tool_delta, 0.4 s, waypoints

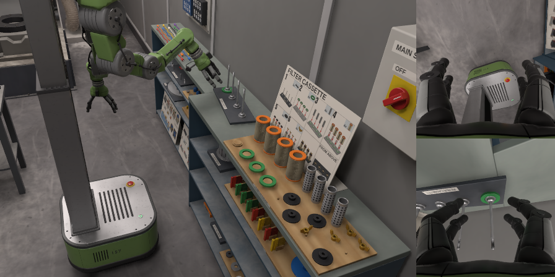R 63 775 1642, 60 80 4, -6 0 100, 78, tips 18 -47 147, 18 48 146, -18 44 147, -18 -44 147. L -562 1047 1785, 0 100 0, 100 0 -1, 126, tips 18 74 147, 18 -74 147, -18 -74 147, -18 74 147. Base. Camera 1622, 2 57 82, 100 -3 0

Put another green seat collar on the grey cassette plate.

R477421455503500504498t500500500i500499500m500501500r500499500 L500500500500500500500 B500500500
